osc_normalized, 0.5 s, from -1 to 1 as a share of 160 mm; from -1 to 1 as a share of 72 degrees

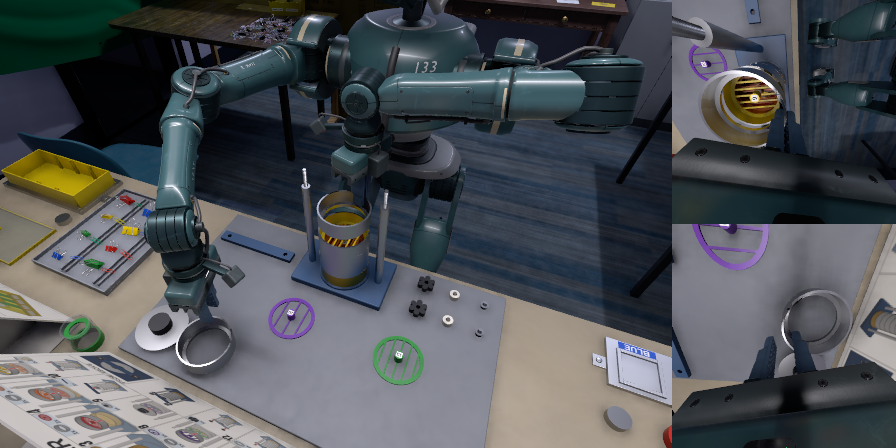R 604 -176 72, 0 0 -100, 95 31 0, 23. L 342 18 199, 0 0 -100, -95 30 0, 3. Base. Camera 859 208 672, -64 -30 -70, -41 91 -2

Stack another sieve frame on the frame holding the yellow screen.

[0.000, 0.000, 0.000, 0.000, 0.000, 0.000, 0.57, 0.006, -0.001, -0.082, 0.000, 0.000, 0.000, 1.00, 0.000, 0.000, 0.000]
